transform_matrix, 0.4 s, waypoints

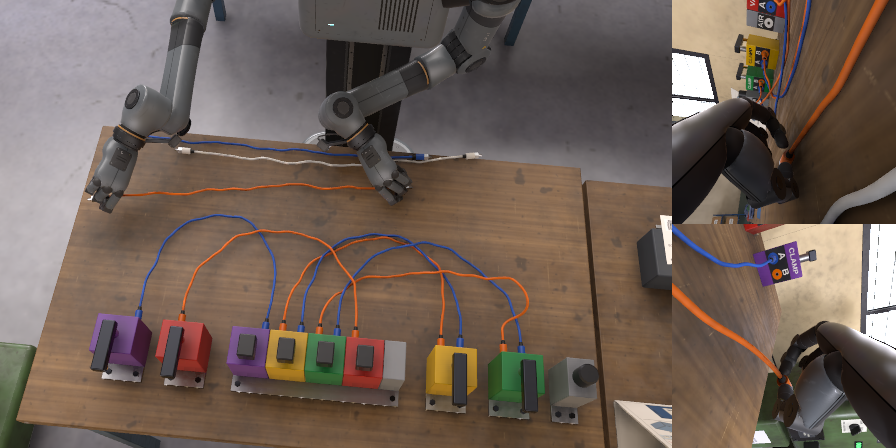R 435 -525 55, 26 -61 -75, 96 10 26, 2, tips 16 33 107, 25 57 109, 6 45 63, -14 42 56. L 312 102 10, -4 69 -72, -93 -28 -22, 8, tips 18 -29 108, 25 -63 109, 6 -44 74, -13 -40 67. Base. Camera 992 -3 1234, -43 -2 -90, -10 99 2
right matrix: 0.088 0.960 0.265 0.435 0.787 0.096 -0.610 -0.525 -0.611 0.262 -0.747 0.055; gripper: 0.002; thumb: 0.016 0.033 0.107; index: 0.025 0.057 0.109; middle: 0.006 0.045 0.063; ring: -0.014 0.042 0.056
left matrix: 0.354 -0.934 -0.037 0.312 -0.669 -0.281 0.688 0.102 -0.653 -0.219 -0.725 0.010; gripper: 0.008; thumb: 0.018 -0.029 0.108; index: 0.025 -0.063 0.109; middle: 0.006 -0.044 0.074; ring: -0.013 -0.040 0.067
base: 0.000 0.000 0.000

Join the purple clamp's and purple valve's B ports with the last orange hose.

right matrix: 0.092 0.961 0.260 0.434 0.784 0.091 -0.614 -0.525 -0.614 0.260 -0.746 0.055; gripper: 0.001; thumb: 0.018 0.039 0.105; index: 0.024 0.050 0.105; ring: -0.013 0.041 0.057
left matrix: 0.351 -0.935 -0.048 0.312 -0.666 -0.285 0.689 0.102 -0.658 -0.210 -0.723 0.003; gripper: 0.001; thumb: 0.017 -0.033 0.107; index: 0.025 -0.055 0.109; ring: -0.013 -0.040 0.066
